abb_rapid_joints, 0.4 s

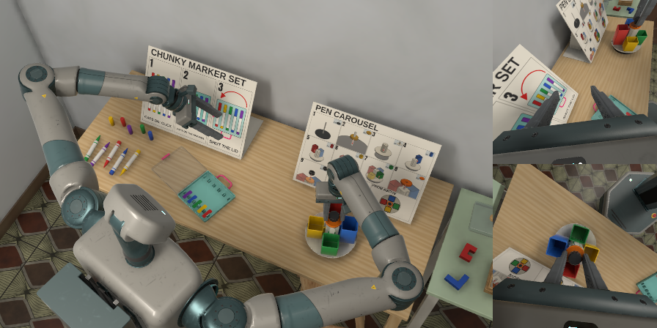R joints 84 39 -83 104 -94 94 -154, 595 -195 153, -1 0 -100, -63 78 1, 39. L joints 114 69 -122 122 -93 38 7, 597 281 213, 45 -46 -76, -72 -70 0, 80. Torso joints 671. Base. Camera -186 -591 1775, 39 38 -84, 65 -76 -4
T_ROB_R: MoveAbsJ [83.5,39.3,-82.6,104.5,-93.7,94.5,-154.0], vmax, fine, tool0;
T_ROB_R: g_MoveTo 38.9;
T_ROB_L: MoveAbsJ [114.5,69.1,-122.4,121.8,-92.6,37.5,7.1], vmax, fine, tool0;
T_ROB_L: g_MoveTo 79.8;
Set_torso [670.7];
Set_base [0.0,0.0,0.0];

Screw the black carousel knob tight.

T_ROB_R: MoveAbsJ [83.5,39.4,-82.6,104.4,-93.7,94.5,-153.9], vmax, fine, tool0;
T_ROB_R: g_MoveTo 0.0;
Set_base [0.1,-0.1,0.0];
